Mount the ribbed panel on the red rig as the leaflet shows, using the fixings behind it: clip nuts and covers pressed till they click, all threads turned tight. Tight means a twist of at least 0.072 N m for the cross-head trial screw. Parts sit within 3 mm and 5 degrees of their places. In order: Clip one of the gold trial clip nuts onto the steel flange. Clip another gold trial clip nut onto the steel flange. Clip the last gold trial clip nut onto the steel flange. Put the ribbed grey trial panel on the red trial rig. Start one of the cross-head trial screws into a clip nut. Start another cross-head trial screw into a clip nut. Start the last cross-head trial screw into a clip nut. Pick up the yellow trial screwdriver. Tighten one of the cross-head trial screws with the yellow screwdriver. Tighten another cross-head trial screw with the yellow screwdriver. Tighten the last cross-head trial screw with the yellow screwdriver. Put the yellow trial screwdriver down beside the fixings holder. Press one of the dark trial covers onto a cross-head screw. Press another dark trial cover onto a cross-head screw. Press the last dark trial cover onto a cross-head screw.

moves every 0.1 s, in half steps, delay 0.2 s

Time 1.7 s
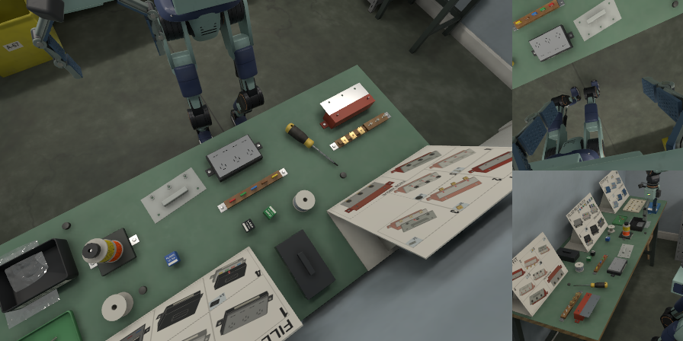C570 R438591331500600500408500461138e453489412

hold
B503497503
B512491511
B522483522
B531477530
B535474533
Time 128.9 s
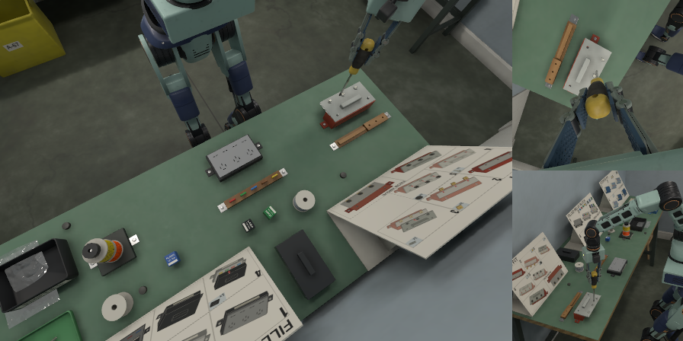C570 R572620370500600499402500519030e517507425

R490498493500392500500
R490498493501394502500
R491500492500392500500
R493500490500392500500
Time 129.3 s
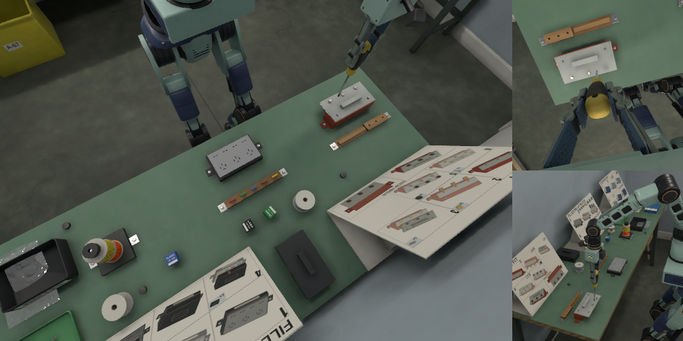C570 R569620368500600499419499441030e513503417

R493498490500392500500e487492472
R494498489500394500500
R494500492498390501500
R496498491498392501500
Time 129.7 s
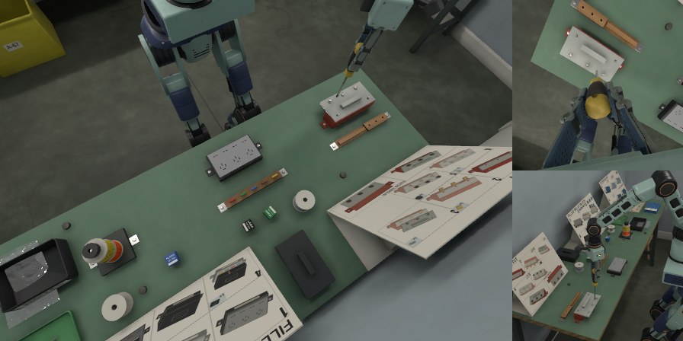C570 R568620366500600500488500401030e509500410

R497498492500394500500
R500498493500392500500
R498500494500392500500e492498479
R499498496500394500500
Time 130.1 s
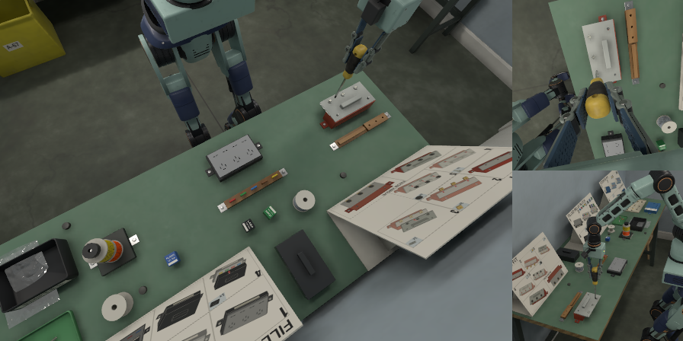C570 R567620365500600499565500424030e506499403

R500498497500392500500
R500498497500390500500
R497500500500390500500
R496500501500394500500e491498482
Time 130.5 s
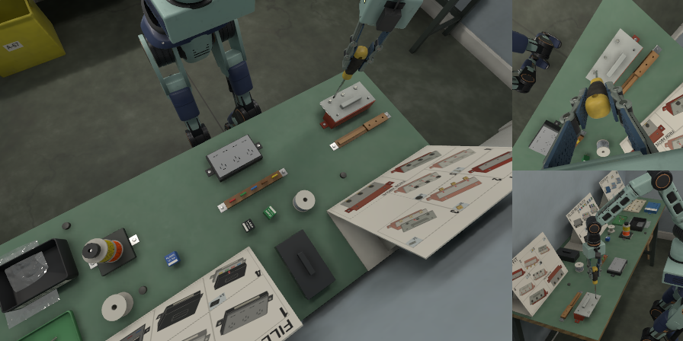C570 R567620364500600499600500496030e504498398

R496500501500394500500
R496500501500400500500e486500471
R497500500500436500500
hold
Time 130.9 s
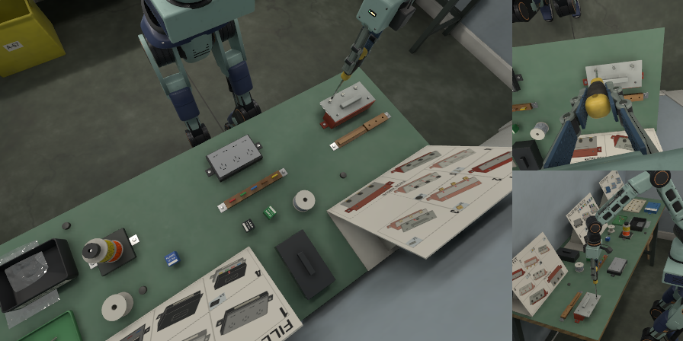C570 R566620364500600500570500571030e501498393

hold
hold
R500504500500500500500
R500508500500498500500e500504487
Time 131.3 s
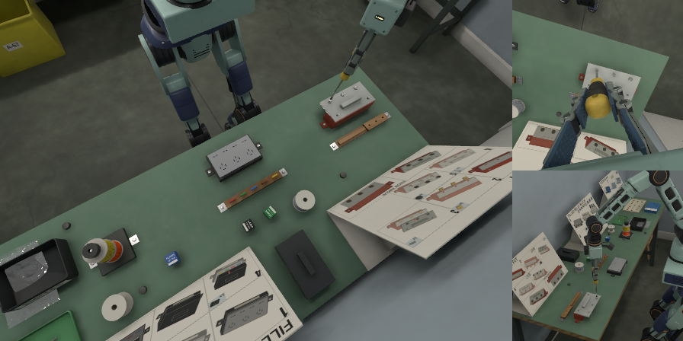C570 R566620364500600500548500588030e500498390

R500510500e500506483
R499510498500508500500e502506489
R499506498500546500500
R498506497500588500500
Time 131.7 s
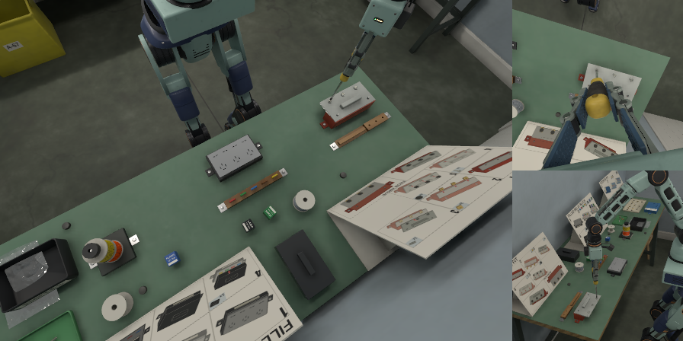C570 R566621364500600500547500588030e500498388

R498506497500606500500
R496506498500608500500
R496506498500612500500
R496506498500612500500
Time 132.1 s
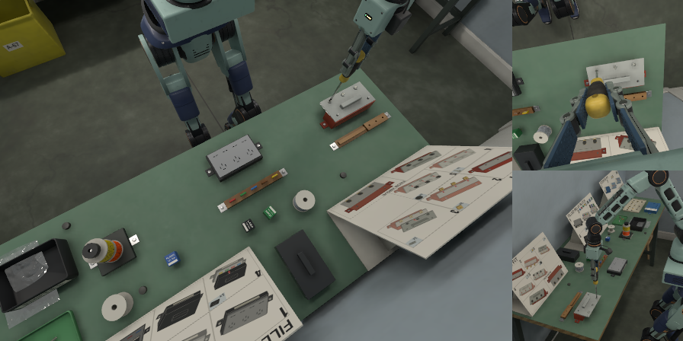C570 R565621363500600500580500560030e501498390

R494506499500612500500e513500528
R496506501500612500500
R495506504500610500500
R495506504500612500500
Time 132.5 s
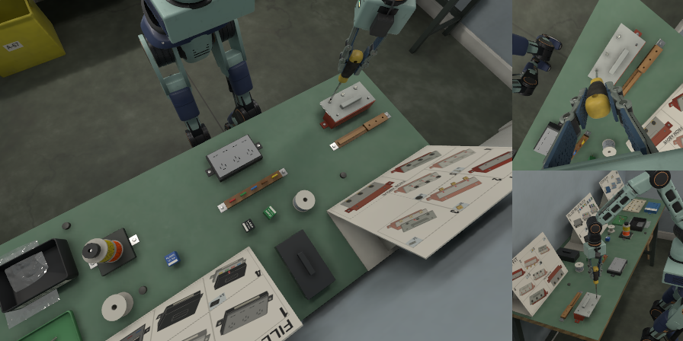C570 R564621362500600500596500471030e502498395

R495506504500612500500
R498506504500608500500e516504531
R499506506500610500500
R499506506498610501500
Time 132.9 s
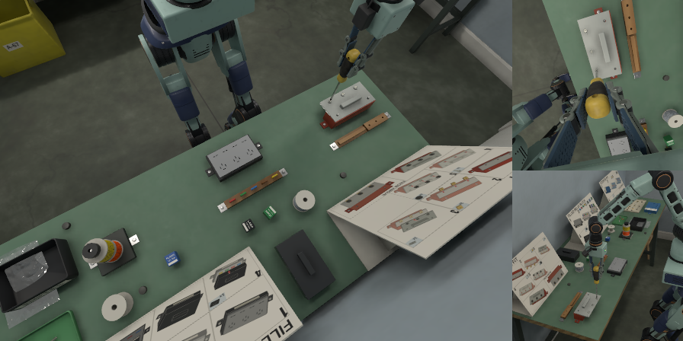C570 R563621363500600500542500409030e504498400

R501506504498610501500
R501506504500610500500
R501506504500610500500
R502506503498610501500e520512537
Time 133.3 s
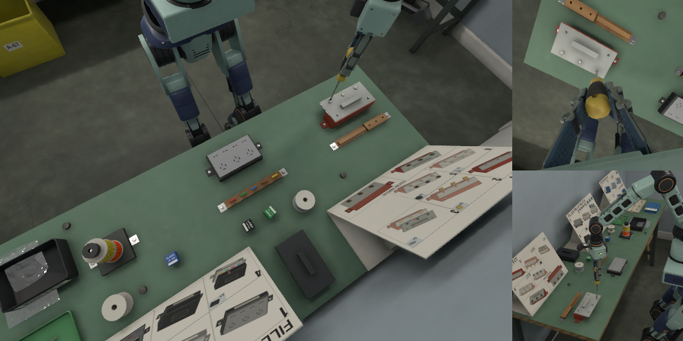C570 R563621364500600500462500408030e507499406

R504506505498614501500
R505506504498612501500
R504506502498612501500
R504506499498610501500e525520536
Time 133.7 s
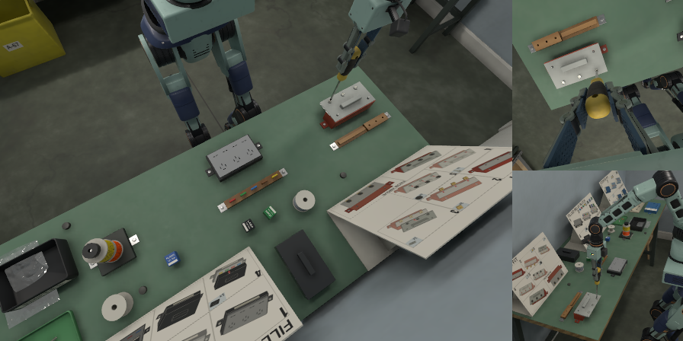C570 R563621365500600500406500466030e510501413

R504506499498612501500
R504506499498610501500
R503506498498610501500e529528538
R505506496498612501500
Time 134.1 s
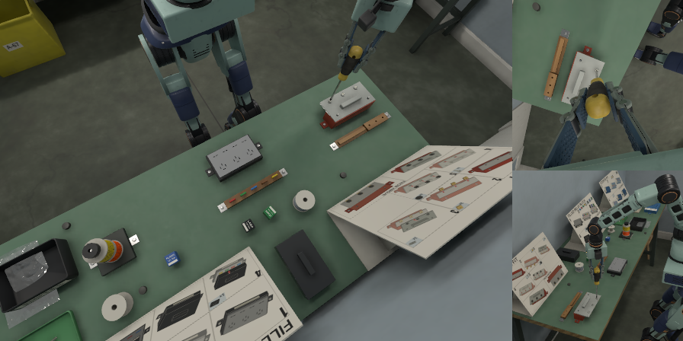C570 R565621365500600500412500547030e514504420

R505506496500610503500
R502506496498612501500
R499506496498612501500e526538538
R499506496498610501500e532550543
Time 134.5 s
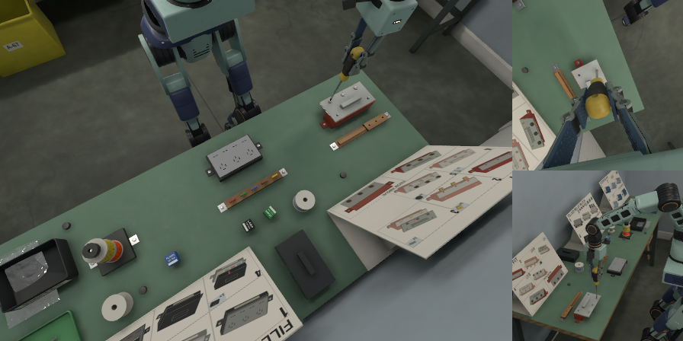C570 R566621364500600500475500597030e520510426

R499506496498612501500
R499506496498602501500
R499506498498564501500e519528518
hold
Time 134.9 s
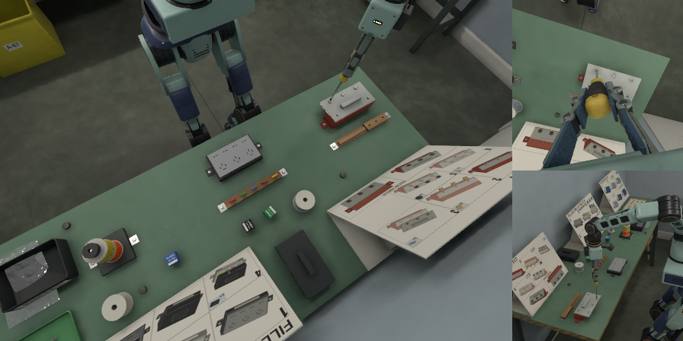C570 R565621363500600500556500583030e525518434

hold
R500506500
R500504500
R500498500500496500500
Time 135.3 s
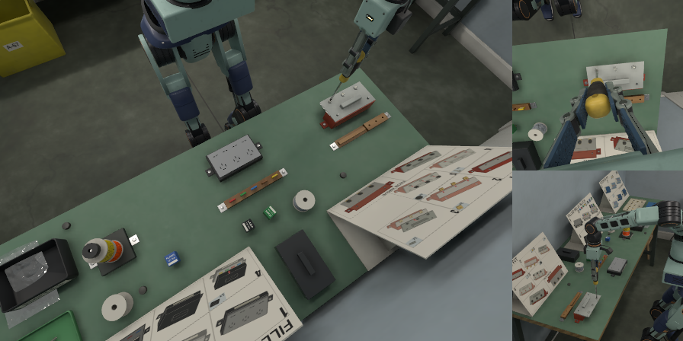C570 R565621363500600500576500565030e527521436

R500490500500484500500
R501490502500448500500
R501494504500410500500
R501498504500394500500e479470478
R501498504500394500500
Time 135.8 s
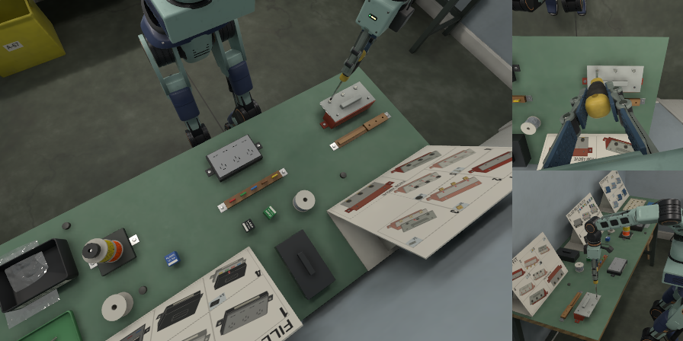C570 R565620363500600500563500578030e526518435

R499498506500392500500
R498498504500392500500
R498500504500392500500
R496500505500390500500e477474472
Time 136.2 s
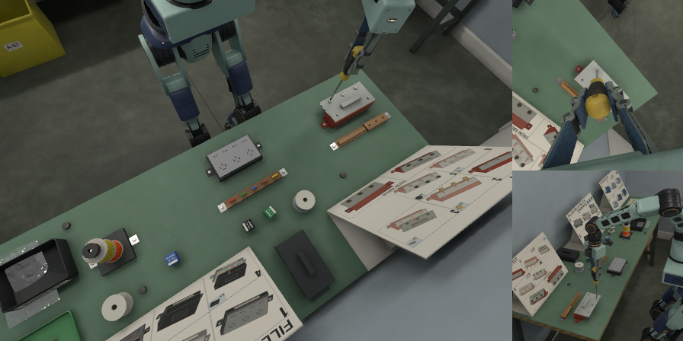C570 R565620364499600500486500599030e520511429

R494498502500394500500
R494498502500394500500
R496500501500392500500
R494500499501392502500
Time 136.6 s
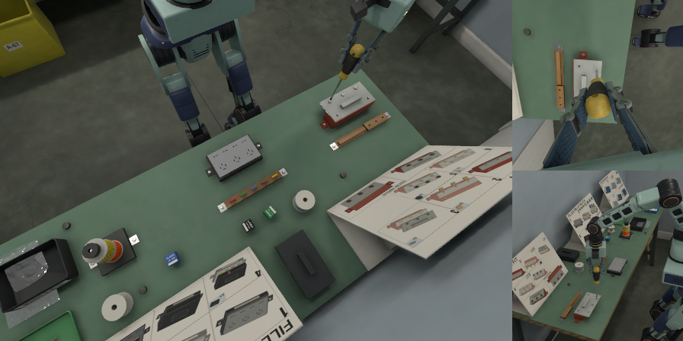C570 R564620365500600499418500557030e515505423

R496498498501392502500e483486470
R498498497500392500500
R498500497500392500500
R496500495500394500500
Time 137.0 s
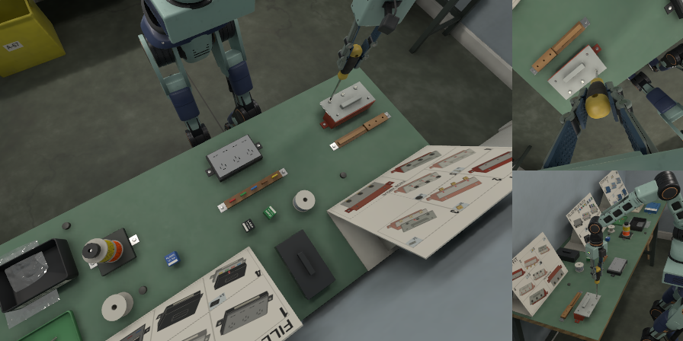C570 R563620365499600500403499477030e510501415

R496500495500392500500e488492474
R499498496500390500500
R500500497500390500500
R501500494500392500500
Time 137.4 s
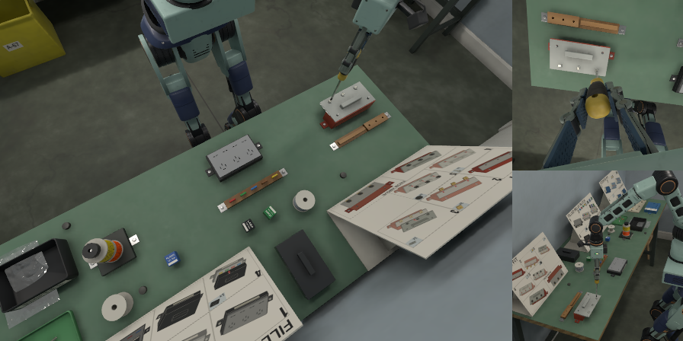C570 R563620364500600499442499419030e507499409

R502498496500392500500
R502498496500390500500
R503500498498392501500e497500482
R505500496498392501500
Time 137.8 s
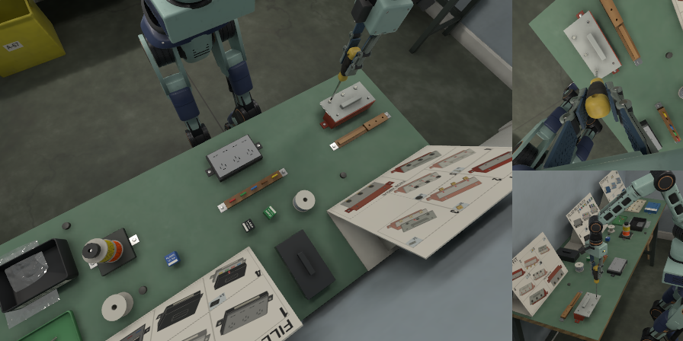C570 R563620363500600500522500402030e504498403

R506500498500390500500
R504500499500392500500
R504500502500392500500
R505500504500390500500e494502482
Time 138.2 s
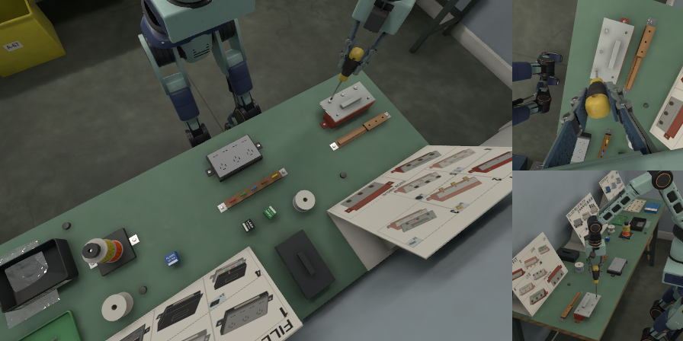C570 R564620362500600499592500460030e503498398

R504500502500390500500
R502500503500398500500
R501498502500436500500
hold
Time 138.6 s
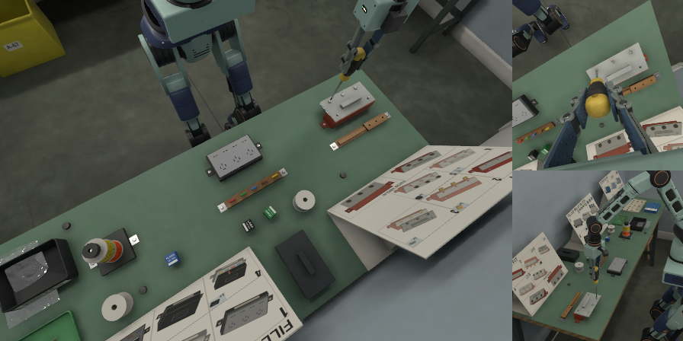C570 R565620363500600499592501540030e501498393

R501500502
R500500500500500500500
R500500500
hold
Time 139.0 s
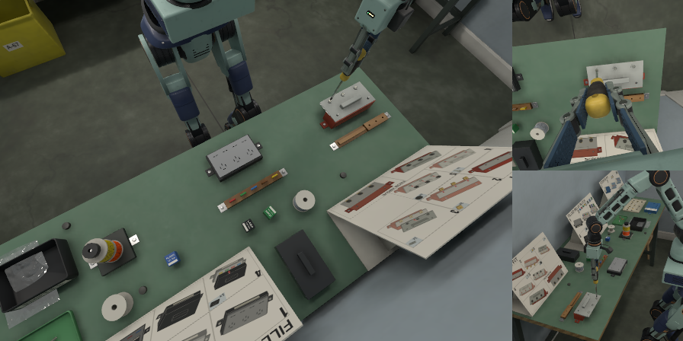C570 R565620363500600499577500564030e500498391

R500504500
R500508500
R500510500
R500510500500506500500
R497508500500546500500
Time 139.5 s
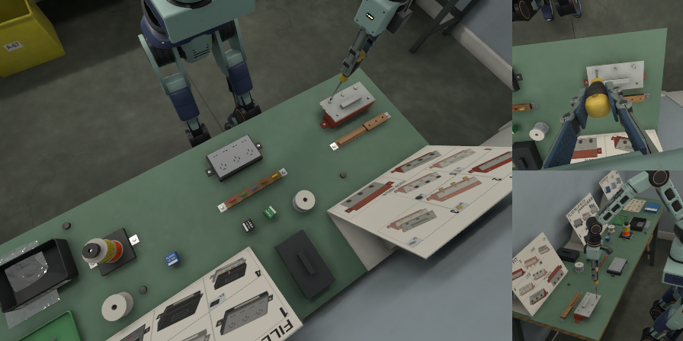C570 R565621363500600499577500564030e501498391

R496508498500588500500
R496508498500606500500e514502525
R496508498500612500500e513502528
R496508501500610500500e512502526
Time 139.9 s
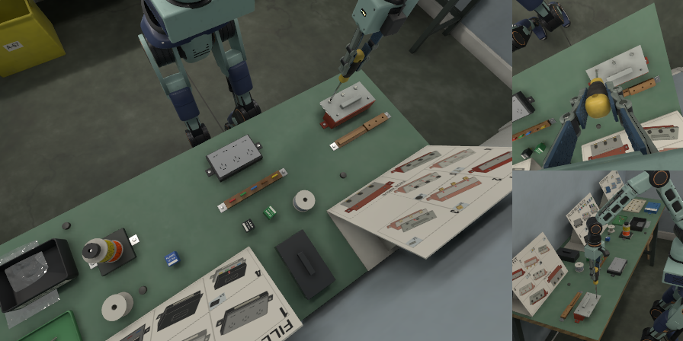C570 R565622363500600499597500525030e502498393

R496508501500610500500e511502524
R497508502500612500500e511502524
R495508504500610500500e512502526
R495508504499612498500e510502527
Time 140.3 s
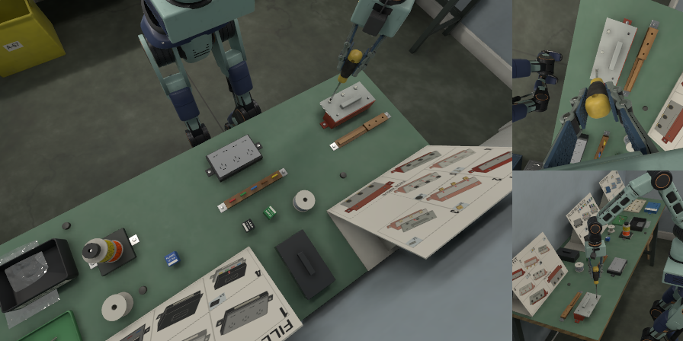C570 R564622363499600500584500446030e504498398

R498508504500610500500e512504526
R500508503500610500500e515506526
R499508506500614500500e514506529
R499508506499614498500e516506531
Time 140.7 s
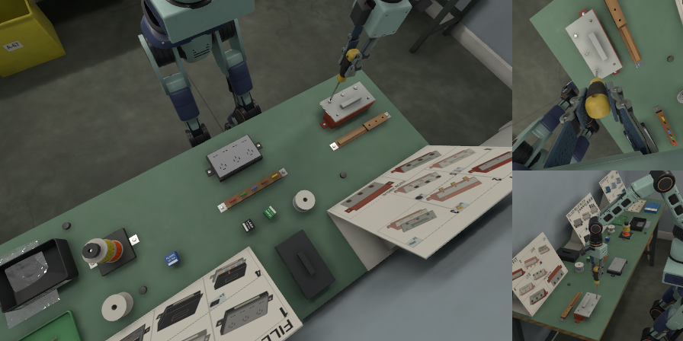C570 R563622363499600500516500401030e506499404

R501508504500612500500e516508531
R502508503500612500500e518512531
R504508505500612500500
R504508505498610501500
